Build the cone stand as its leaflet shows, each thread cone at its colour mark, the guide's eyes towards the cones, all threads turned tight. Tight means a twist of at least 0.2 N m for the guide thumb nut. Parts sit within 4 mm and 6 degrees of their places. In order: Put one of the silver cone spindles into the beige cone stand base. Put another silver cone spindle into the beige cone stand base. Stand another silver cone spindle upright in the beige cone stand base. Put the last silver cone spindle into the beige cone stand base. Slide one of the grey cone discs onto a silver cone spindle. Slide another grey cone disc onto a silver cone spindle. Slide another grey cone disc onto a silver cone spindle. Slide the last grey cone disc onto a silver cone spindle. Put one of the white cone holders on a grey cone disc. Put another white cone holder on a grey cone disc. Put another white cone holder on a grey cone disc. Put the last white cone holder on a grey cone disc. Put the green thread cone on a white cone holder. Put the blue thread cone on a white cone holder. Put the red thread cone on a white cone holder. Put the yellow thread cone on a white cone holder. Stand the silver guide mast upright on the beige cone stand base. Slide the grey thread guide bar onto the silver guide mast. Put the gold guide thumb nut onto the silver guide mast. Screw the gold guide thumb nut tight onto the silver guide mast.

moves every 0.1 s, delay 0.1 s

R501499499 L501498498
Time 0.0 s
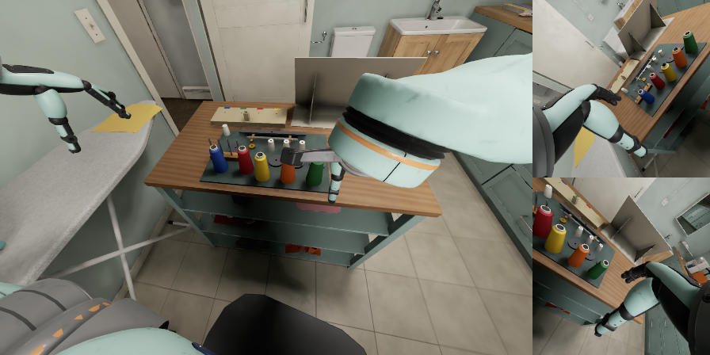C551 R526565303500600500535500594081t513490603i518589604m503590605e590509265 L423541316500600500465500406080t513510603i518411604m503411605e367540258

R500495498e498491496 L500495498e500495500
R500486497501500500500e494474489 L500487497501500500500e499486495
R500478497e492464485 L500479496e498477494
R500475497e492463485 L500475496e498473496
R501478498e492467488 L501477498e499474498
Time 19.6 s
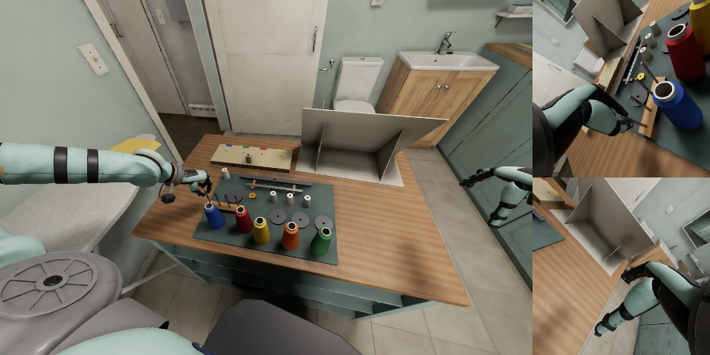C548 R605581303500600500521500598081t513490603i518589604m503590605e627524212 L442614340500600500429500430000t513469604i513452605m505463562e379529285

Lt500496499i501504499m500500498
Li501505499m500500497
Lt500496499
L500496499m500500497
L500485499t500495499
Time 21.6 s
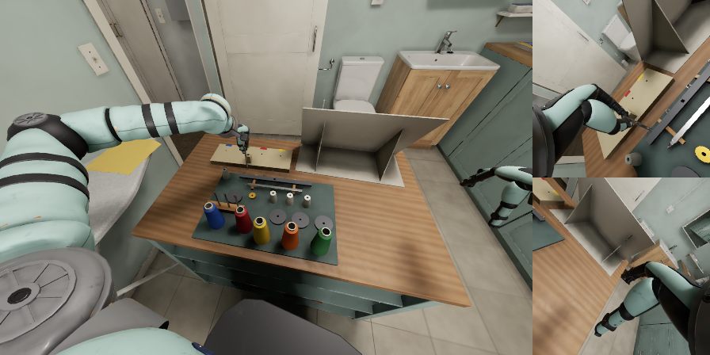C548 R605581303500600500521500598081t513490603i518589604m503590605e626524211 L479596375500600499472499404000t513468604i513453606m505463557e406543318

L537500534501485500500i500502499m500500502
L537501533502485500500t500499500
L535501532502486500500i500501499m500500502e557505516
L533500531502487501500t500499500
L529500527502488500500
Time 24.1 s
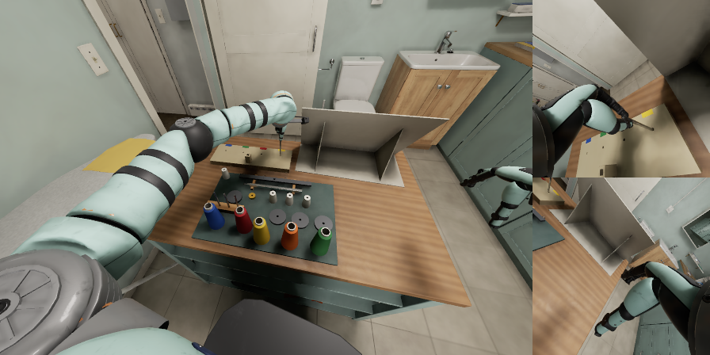C548 R605581303500600500521500598081t513490603i518589604m503590605e626524211 L507607402500600501511501401000t513469605i513453606m505463561e455554327

L498501499
L498501499
L498501500
L499501500
L499501499
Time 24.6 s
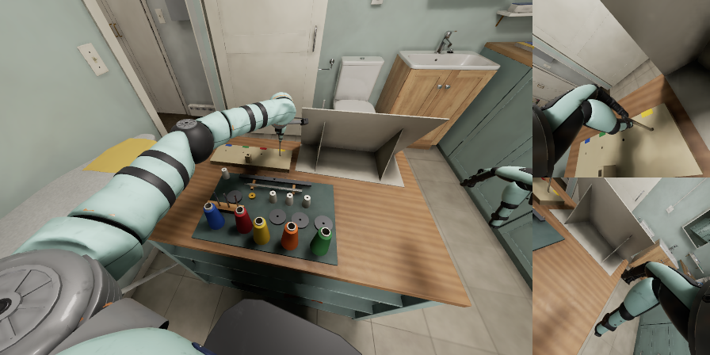C548 R605581303500600500521500598081t513490603i518589604m503590605e626524211 L507609403500600501511501401000t513469605i513453606m505463561e456555327

L498501498
L498502498
L499501499
L499500499
hold
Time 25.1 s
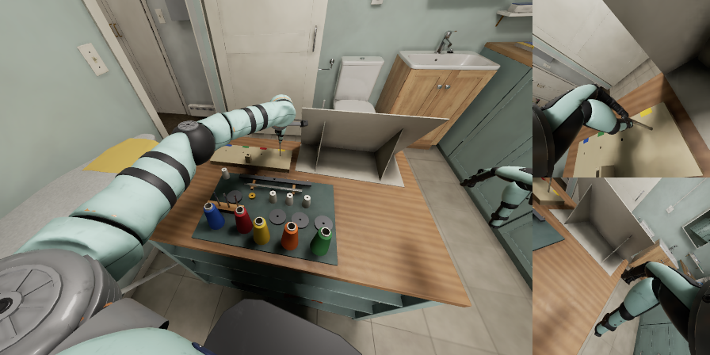C548 R605581303500600500521500598081t513490603i518589604m503590605e626524211 L507610403500600501512501401000t513469605i513453606m505463561e456556327

hold
hold
L499501498
L500504498
L500505498
L500506498
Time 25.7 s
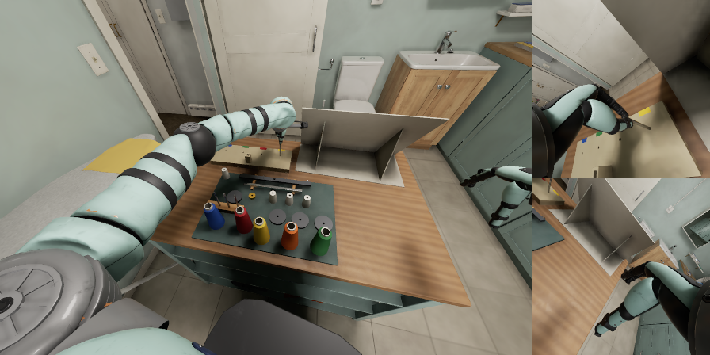C548 R605581303500600500521500598081t513490603i518589604m503590605e626524211 L507612403500600501511501401000t513469605i513453606m505463561e456557327

L499505498
L498503498
hold
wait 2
Lt500499500i500501500
Lt500501500i500499500
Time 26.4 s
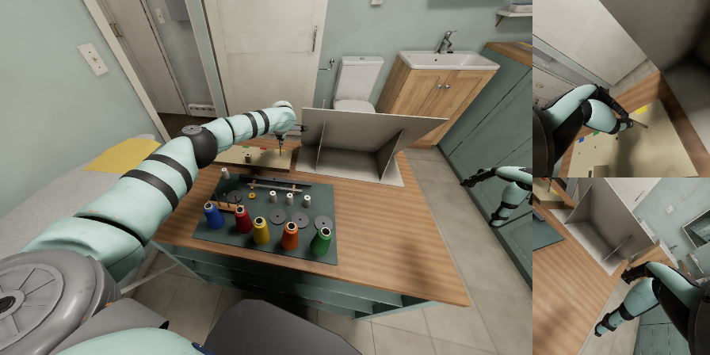C548 R605581303500600500521500598081t513490603i518589604m503590605e626524211 L507614403500600501511501401000t513469605i513452606m505463561e457558327

hold
Lt500502500i500498500
Lt500503500i500497500
Lt500504500i499496500
Lt500504500i499495500m500500501
hold
Li500498500m500500501
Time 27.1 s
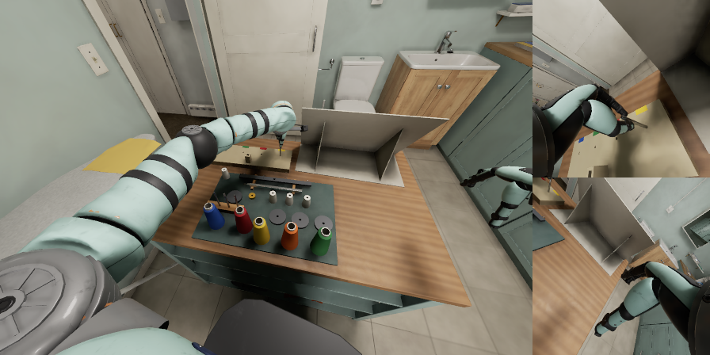C548 R605581303500600500521500598081t513490603i518589604m503590605e626524211 L507614403500600501511501401006t512474605i513448606m505463561e457558327

hold
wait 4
L499491498
L498477498
L493468493500503500500
L484466482500508500500e462479505
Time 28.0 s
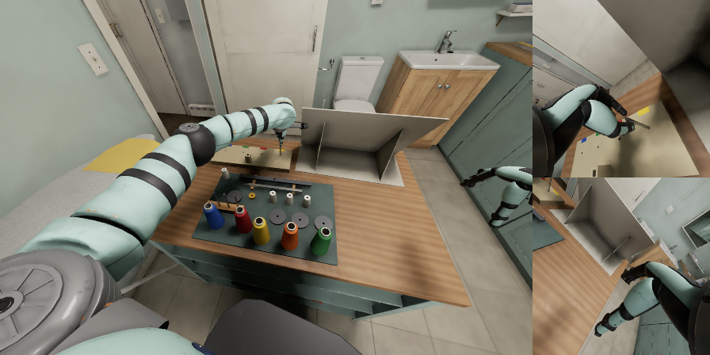C548 R605581303500600500521500598081t513490603i518589604m503590605e626524211 L507608402500600501511501401007t512475605i513447606m505463562e452554328

L475474472499512500500
L468487465499515500500
L465494462499517500500
L466496462498518500500
L467497462498518500500
